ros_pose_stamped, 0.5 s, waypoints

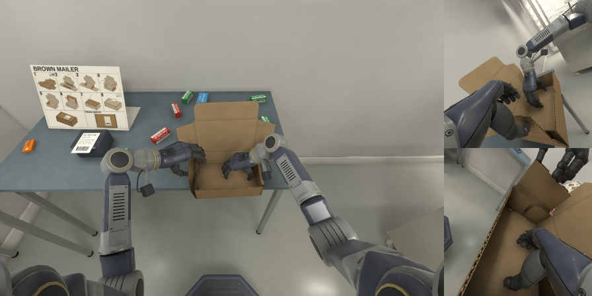R 519 -63 16, 1 1 -100, 14 99 1, 77, tips 15 -1 124, 22 92 125, 5 90 124, -12 92 122, -28 94 107. L 471 95 160, 22 -36 -91, -46 78 -42, 58, tips 15 -10 124, 21 -83 125, 4 -83 126, -12 -84 122, -28 -86 110. Base. Head 0 50. Camera 106 1 690, 64 0 -77, 0 -100 0
right_pose: {position: {x: 0.5187, y: -0.0630, z: 0.0161}, orientation: {x: 0.070, y: 0.998, z: 0.005, w: 0.004}}
right_gripper: {position: 0.0768}
right_thumb: {thumb_x: 0.0153, thumb_y: -0.0008, thumb_z: 0.1238}
right_index: {index_x: 0.0216, index_y: 0.0918, index_z: 0.1251}
right_middle: {middle_x: 0.0051, middle_y: 0.0903, middle_z: 0.1244}
right_ring: {ring_x: -0.0123, ring_y: 0.0921, ring_z: 0.1218}
right_little: {little_x: -0.0276, little_y: 0.0939, little_z: 0.1075}
left_pose: {position: {x: 0.4706, y: 0.0948, z: 0.1596}, orientation: {x: -0.257, y: 0.942, z: -0.209, w: 0.058}}
left_gripper: {position: 0.0583}
left_thumb: {thumb_x: 0.0152, thumb_y: -0.0099, thumb_z: 0.1237}
left_index: {index_x: 0.0209, index_y: -0.0831, index_z: 0.1254}
left_middle: {middle_x: 0.0039, middle_y: -0.0833, middle_z: 0.1258}
left_ring: {ring_x: -0.0123, ring_y: -0.0836, ring_z: 0.1215}
left_little: {little_x: -0.0275, little_y: -0.0861, little_z: 0.1096}
base: {forward: 0.0000, left: 0.0000, turn_left: 0.000}
head: {pan: 0.001, tilt: 0.872}

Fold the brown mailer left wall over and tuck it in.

right_pose: {position: {x: 0.5174, y: -0.0648, z: 0.0028}, orientation: {x: 0.071, y: 0.997, z: 0.004, w: 0.001}}
right_gripper: {position: 0.0732}
right_thumb: {thumb_x: 0.0146, thumb_y: 0.0026, thumb_z: 0.1248}
right_index: {index_x: 0.0212, index_y: 0.0909, index_z: 0.1252}
right_middle: {middle_x: 0.0038, middle_y: 0.0918, middle_z: 0.1254}
right_ring: {ring_x: -0.0122, ring_y: 0.0923, ring_z: 0.1211}
right_little: {little_x: -0.0276, little_y: 0.0940, little_z: 0.1076}
left_pose: {position: {x: 0.4641, y: 0.2103, z: 0.1325}, orientation: {x: -0.235, y: 0.924, z: -0.291, w: 0.074}}
left_gripper: {position: 0.0562}
left_thumb: {thumb_x: 0.0152, thumb_y: -0.0121, thumb_z: 0.1249}
left_index: {index_x: 0.0209, index_y: -0.0832, index_z: 0.1254}
left_middle: {middle_x: 0.0039, middle_y: -0.0835, middle_z: 0.1258}
left_ring: {ring_x: -0.0122, ring_y: -0.0837, ring_z: 0.1216}
base: {forward: 0.0000, left: -0.0001, turn_left: 0.000}
